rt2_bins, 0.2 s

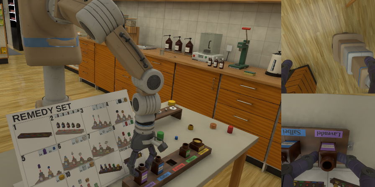R 173 -617 69, 1 0 -100, -96 -27 -1, 26, tips 0 -23 145, 0 20 145. L 345 322 418, 0 0 -100, 0 -100 0, 126, tips 0 75 146, 0 -74 147. Base. Camera -142 -1148 547, 45 83 -33, 89 -46 6

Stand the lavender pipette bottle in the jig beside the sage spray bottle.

0 128 128 125 128 128 128 232 128 128 128 128 128 128 128 128 128 128 128 128 0 128 128 128 128 128 128 128 128 128
